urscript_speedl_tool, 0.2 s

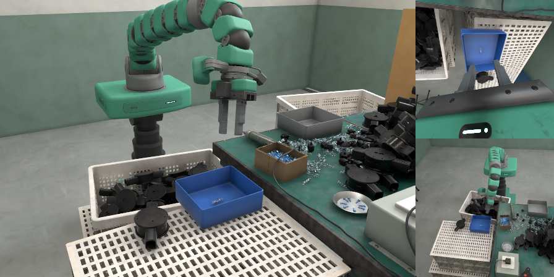R 56 330 814, -6 94 -34, 71 -20 -68, 40. Camera 473, 0 40 92, 100 0 0

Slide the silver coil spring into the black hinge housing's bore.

speedl(in_tool([-0.013, 0.015, 0.113, 0.01, 0.43, 0.62]), a=5)
rq_move(162)
